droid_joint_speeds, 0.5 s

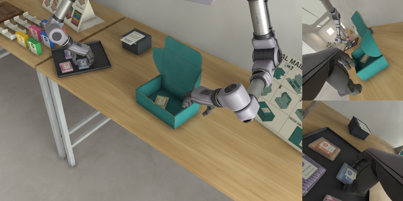R joints -39 54 62 -94 76 8, 35 -523 839, 0 0 -100, -68 74 0, 49, tips 15 15 124, 23 79 126, 5 80 125, -14 79 122, -34 75 110. L joints -8 21 99 -109 105 79, 265 165 987, -10 -24 -97, 35 90 -26, 52, tips 15 -13 124, 23 -80 126, 5 -80 125, -14 -81 122, -35 -81 109. Torso joints 626. Base. Camera 1239 416 1915, -67 -31 -67, -42 91 0

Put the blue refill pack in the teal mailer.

[-0.24, 0.25, 0.36, 0.30, 0.12, 0.23, 0.66, -0.001, 0.002, 0.000, 0.000, -0.003, -0.002, 0.000, -0.003, -0.001, 0.000, 0.000, 0.000, 0.001, -0.002, 0.000, 0.00, 0.00, 0.00, 0.00, 0.00, 0.00, 0.46, 0.000, 0.000, 0.000, 0.000, 0.000, 0.000, 0.000, 0.000, 0.000, 0.000, 0.000, 0.000, 0.000, 0.000, 0.000, 0.000, 0.000, 0.000, 0.000]
